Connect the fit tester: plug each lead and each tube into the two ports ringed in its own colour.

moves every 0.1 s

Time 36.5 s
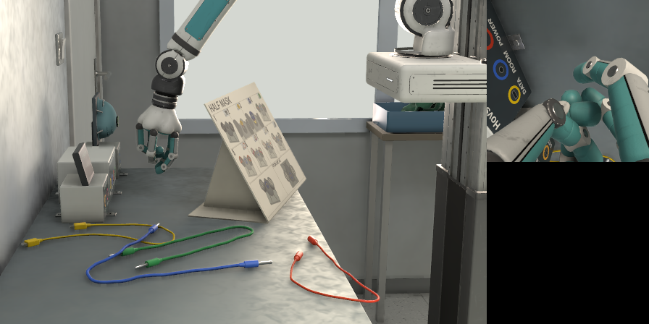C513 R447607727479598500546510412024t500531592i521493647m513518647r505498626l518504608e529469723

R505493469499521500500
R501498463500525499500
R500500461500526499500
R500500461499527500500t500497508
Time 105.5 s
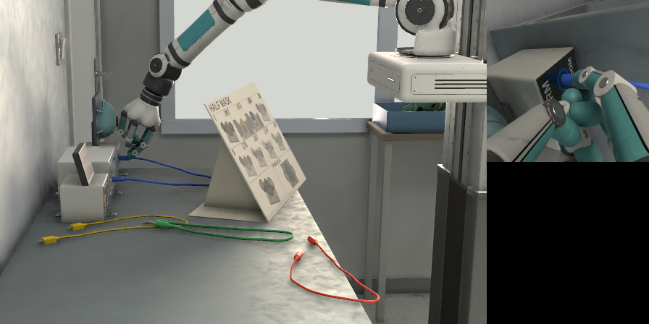C513 R423610789456590504541524412023t500531591i516499649m511515651r507496625l518503607e526495754

R496501500
R499502500
R503503500
R507503501
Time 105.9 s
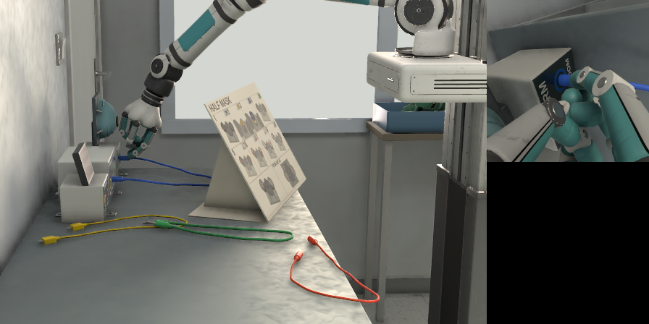C513 R424611789455589504541525412020t500531591i513497648m508513650r507496625l518503607e527494754

R508502501500500501500
R507501501t500497508i495503497m500493497
R506500501i498504499m504495499
Rt500497509i496503498m501494498
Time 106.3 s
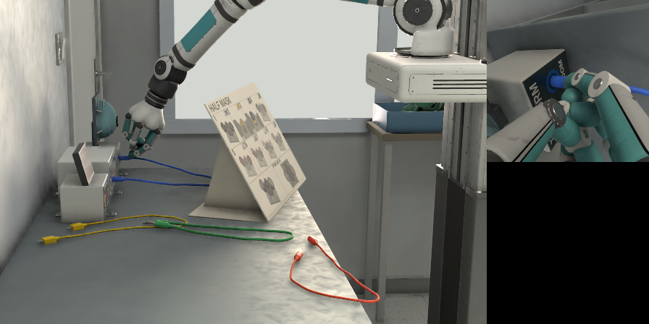C513 R426612789455589504541525412017t500531591i509496646m503510647r507496625l518503607e527492755

hold
Ri495503497
Ri506499501m503505501
R501499500
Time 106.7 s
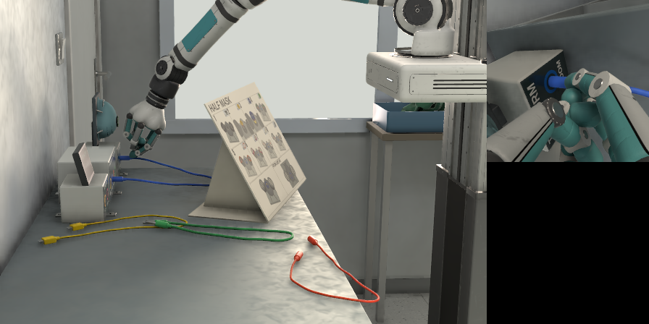C513 R426612789455589504541525412017t500531591i510496647m503510646r507496625l518503607e527492755

hold
Ri506498500m504504500
Rt500497508i506498500m505504500
Ri506498500m506503500
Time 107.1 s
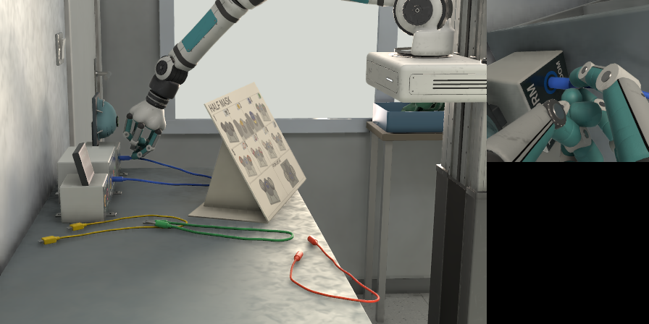C513 R426612789455589504541525412022t500531591i517494647m507515647r507496625l518503607e527492755

Rt500497509i505498500m506503500
Rm504503500
Ri502500499m503502500
hold
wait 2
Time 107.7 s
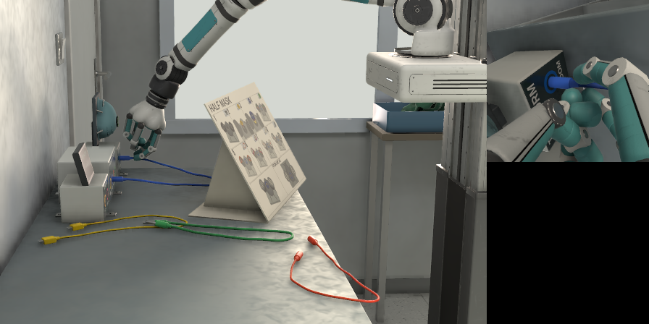C513 R426612789455589504541525412025t500531591i521493646m513518647r507496625l518503607e527492755

R503495499
R506489498t500496508
R510482494500501500500
R513478488500503499500
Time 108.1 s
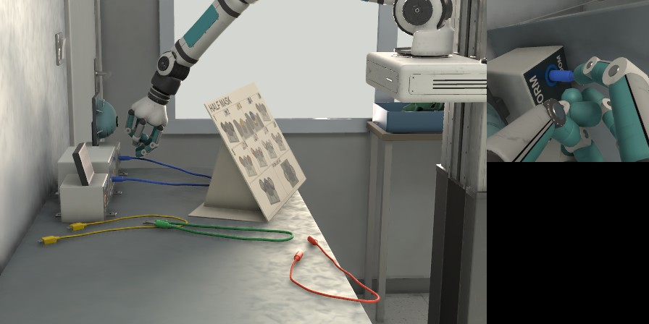C513 R428608788455589504541525412025t500531591i521493646m513518647r507496625l518503607e529486754

R513483473500507499500t500497509
R511491458500511498500
R509497453500512498500
R507499457499512498500
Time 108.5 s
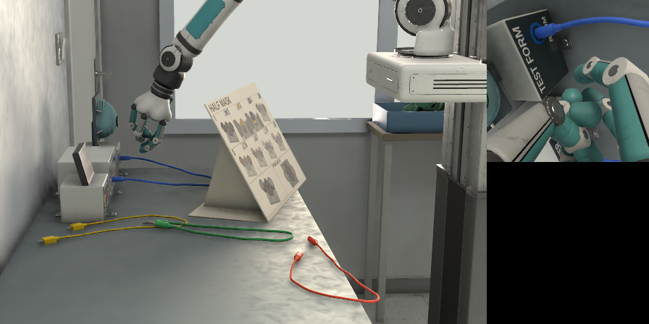C513 R433603773458590510529524407025t500531591i521493646m513518647r507496625l518503607e529476744

R507500459499512498500
R507500458499512497500
R507500456499512497500
R508499453499514498500
